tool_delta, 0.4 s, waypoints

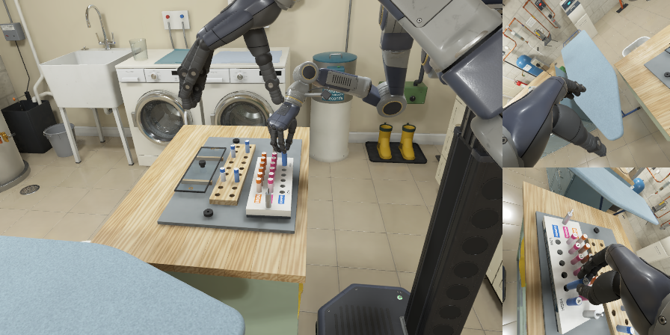R 80 502 971, 0 100 0, -72 -1 -69, 7, tips 15 34 124, 24 56 125, 6 58 126, -10 43 56, -22 42 51. L -30 155 464, 0 100 0, 99 0 -15, 96, tips 15 12 123, 21 -106 124, 4 -106 125, -13 -107 122, -28 -104 102. Base. Camera 627, -2 50 86, 100 5 0

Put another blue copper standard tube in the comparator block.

R500499512500500500493t499508498i499497499m500494497r500500500l501499500 L500499500500500500500 B500500500
